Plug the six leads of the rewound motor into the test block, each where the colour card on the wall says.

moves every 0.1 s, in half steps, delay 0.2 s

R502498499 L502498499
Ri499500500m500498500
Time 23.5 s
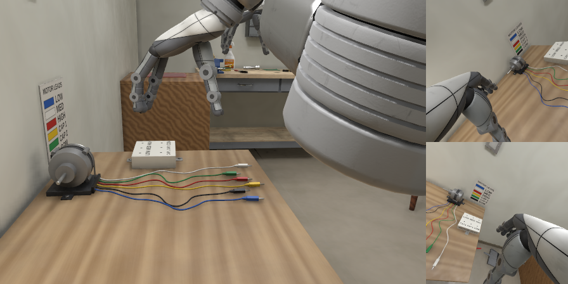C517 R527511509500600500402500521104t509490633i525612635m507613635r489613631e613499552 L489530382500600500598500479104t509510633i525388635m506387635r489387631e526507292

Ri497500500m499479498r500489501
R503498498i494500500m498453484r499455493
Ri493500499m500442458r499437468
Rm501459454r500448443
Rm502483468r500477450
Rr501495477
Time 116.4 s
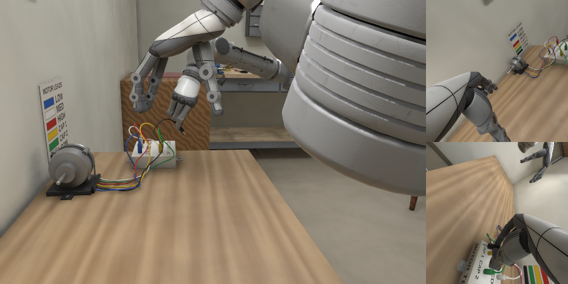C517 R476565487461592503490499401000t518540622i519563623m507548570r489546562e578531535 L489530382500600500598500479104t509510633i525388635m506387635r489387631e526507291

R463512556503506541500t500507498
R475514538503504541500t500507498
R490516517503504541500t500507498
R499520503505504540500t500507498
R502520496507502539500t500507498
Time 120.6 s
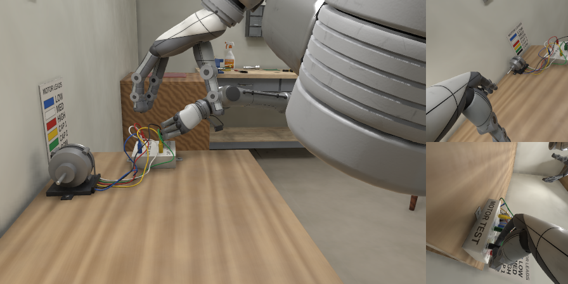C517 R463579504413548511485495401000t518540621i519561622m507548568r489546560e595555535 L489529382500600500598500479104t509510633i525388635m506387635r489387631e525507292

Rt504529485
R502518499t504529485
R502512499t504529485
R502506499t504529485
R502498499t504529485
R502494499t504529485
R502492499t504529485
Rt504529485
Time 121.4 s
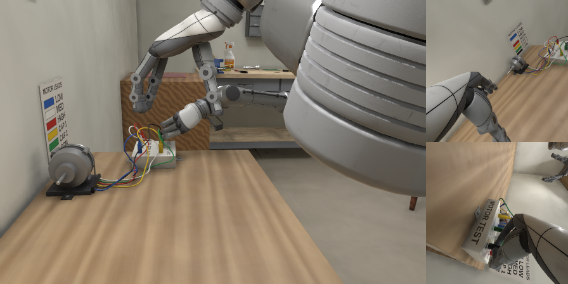C517 R463579504414549511485495401000t518541621i519561622m507548568r489546560e595554535 L489530382500600500598500479104t509510633i525388635m506387635r489387631e525507292

Rt503525488i505477486m500501499r500501499
Rt503524489i505478487
Rt503528486i505475483
R502500499t503529485i506473482
R502506499t502523489i504479487
Rt501508497i501492496
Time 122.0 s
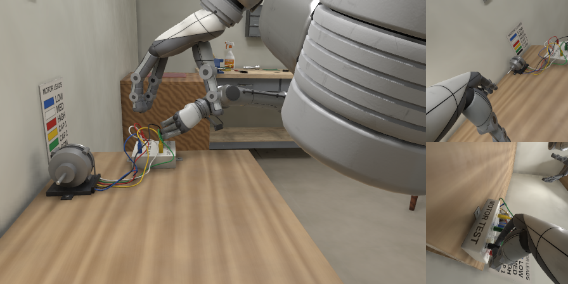C517 R463579504414549511485495401000t518541622i519561623m507549567r489547559e595554536 L489530382500600500598500479104t509510633i525388635m506387635r489387631e526507292

Rt500499500i499500500
hold
Rt500499500i500501500
hold
Rt500498500i500503500
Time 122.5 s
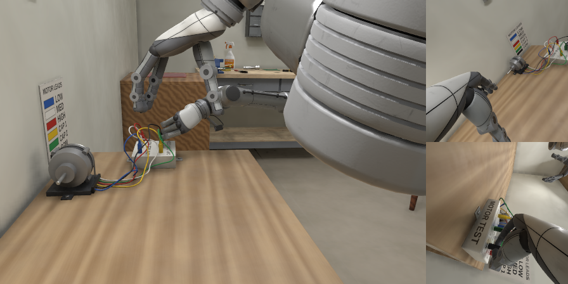C517 R463579504413549511485495401001t518539622i519562623m507549567r489547559e595554535 L489530382500600500598500479104t509510633i525388635m506387635r489387631e526507292

Rt499494500i499506500m500499504r500498503
Rt499494500i499507500m500499506r500498505
Ri499508501m500499506r500499505
R506500494i499508501m499500507r500499506
R518486491m499500506r500499506
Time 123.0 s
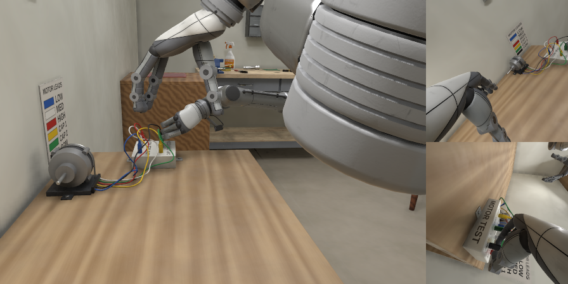C517 R463579505413549511485495401007t517534622i519565622m507548570r489545562e595554536 L489530382500600500598500479104t509510633i525388635m506387635r489387631e525507292

R534466489i499507502m500499505r500499505
R548446489500500493500m500499503r500499503
R557434491497500485500i500498500r500499502
R556426494496500476500i500496499m500500501
R552426494496498469500
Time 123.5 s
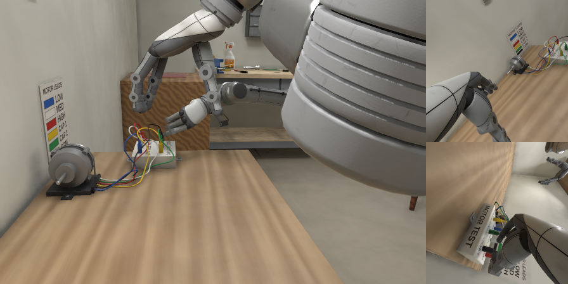C517 R468573503414551511485495401012t517532622i517574624m507547579r489544570e600552539 L489530382500600500598500479104t509510633i525388635m506387635r489387631e526507291

R540436495495498472500i500498500
R530454494497498478500
R517476496498498487500i500499500
hold
R502498499499500498500
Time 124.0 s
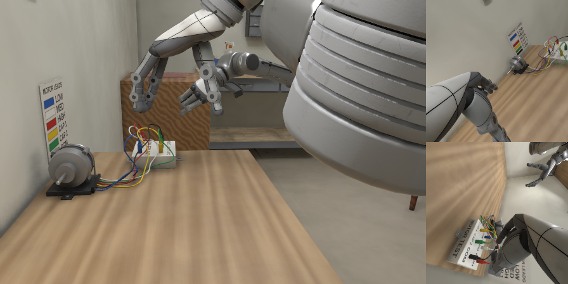C517 R480558502427568508485496401011t517532622i518570624m507547580r489543571e602537545 L489530382500600500598500479104t509510633i525388635m506387635r489387631e526507292

hold
hold
hold
hold
hold
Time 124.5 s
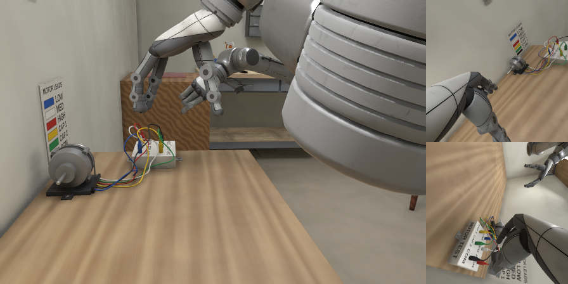C517 R481557502429570508485495401010t517532622i518570624m507547580r489543571e602536546 L489530382500600500598500479104t509510633i525388635m506387635r489387631e526507292

hold
hold
hold
hold
hold
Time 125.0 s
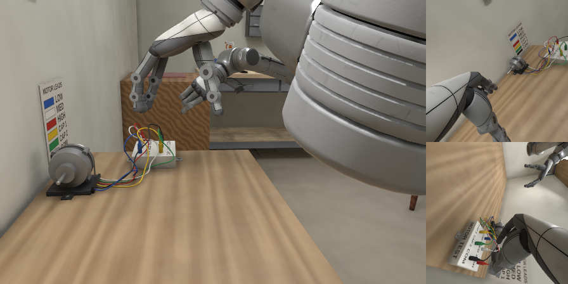C517 R481557502429570508485495401010t517532622i518570624m507547580r489543571e602536546 L489530382500600500598500479104t509510633i525388635m506387635r489387631e526507292

done
